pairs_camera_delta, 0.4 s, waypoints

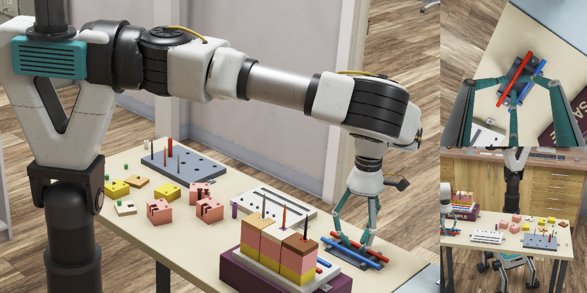R 322 228 1606, -3 91 42, -71 28 -64, 30, tips 0 -21 199, 18 11 200, -18 11 200. Base. Camera 902, 3 -90 -42

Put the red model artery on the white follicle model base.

position x=+0 y=+3 z=+2 rotation rx=+0.1 ry=+0.0 rz=+0.0 grip=-17 thumb thumb_x=+0 thumb_y=+9 thumb_z=+0 index index_x=-7 index_y=-4 index_z=+0 middle middle_x=+7 middle_y=-4 middle_z=+0 | base forward=+0 left=+0 turn_left=+0.0
